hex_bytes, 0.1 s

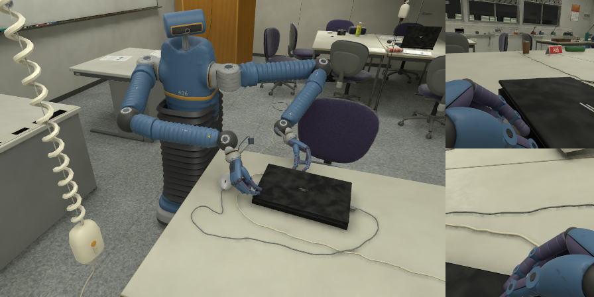R 149 733 921, 73 66 -16, -41 24 -88, 0, tips 15 31 144, 18 52 141, 0 34 80, -10 32 70. L 348 740 1084, -17 64 -75, -89 23 39, 17, tips 17 -19 145, 15 -67 142, 6 -35 81, -9 -31 70. Camera 1525, 1 51 86, 100 -1 0

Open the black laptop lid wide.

7FC804809800800800F6080080080080D7F68018008008008008008007FA7F381F772807750DC3800800800800800800800800800800800800
